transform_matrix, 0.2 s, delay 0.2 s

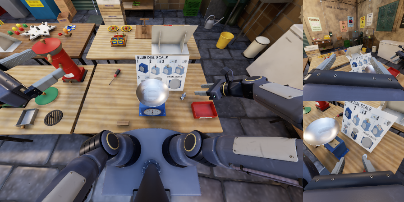R 360 -273 317, 48 47 -74, 71 -71 0, 54. L 266 310 584, 86 -51 -7, -51 -85 -12, 110. Base. Head 0 62. Camera 35 2 788, 47 0 -88, 0 -100 0
right matrix: 0.525 0.706 0.476 0.360 0.525 -0.709 0.472 -0.273 0.670 0.002 -0.742 0.317; gripper: 0.054
left matrix: -0.003 -0.510 0.860 0.266 -0.138 -0.852 -0.506 0.310 0.990 -0.120 -0.068 0.584; gripper: 0.110
base: 0.000 0.000 0.000
head: 0.000 1.079

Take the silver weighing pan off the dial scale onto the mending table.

right matrix: 0.525 0.706 0.476 0.360 0.524 -0.709 0.472 -0.274 0.671 0.002 -0.742 0.316
left matrix: -0.003 -0.510 0.860 0.267 -0.140 -0.852 -0.505 0.309 0.990 -0.122 -0.069 0.584
base: 0.019 0.043 0.000
head: 0.001 1.078
